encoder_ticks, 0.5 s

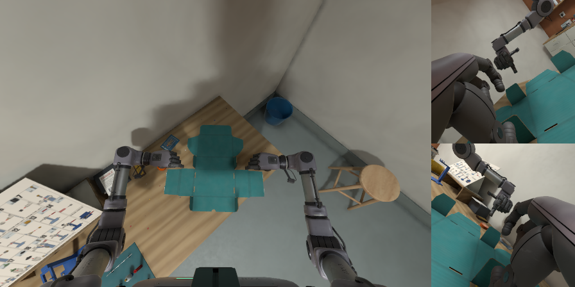R joints 0 22 94 97 -88 -86, 374 -168 109, 2 62 -78, 2 78 62, 28, tips 15 16 109, 24 76 109, 5 44 74, -11 40 66, -27 37 60. L joints 4 22 89 98 -92 -88, 383 179 109, -1 -63 -78, 2 78 -63, 28, tips 16 -17 109, 24 -76 109, 5 -44 74, -11 -40 66, -27 -37 60. Torso joints 684. Base. Head 0 69. Camera 216 0 851, 36 0 -93, 0 -100 0
2045,2299,3118,3156,1049,1069,28,15,16,109,24,76,109,5,44,74,-11,40,66,-27,37,60,2089,2301,3062,3163,998,1049,28,16,-17,109,24,-76,109,5,-44,74,-11,-40,66,-27,-37,60,684,0,0,2048,2049,2831

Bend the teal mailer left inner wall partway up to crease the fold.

1927,2369,3236,3007,1093,1092,29,15,17,109,24,76,109,5,44,74,-11,40,67,-27,37,60,1970,2372,3190,3014,1045,1067,28,16,-17,109,24,-76,109,5,-44,74,-11,-40,67,-27,-37,60,684,0,0,2048,2048,2831
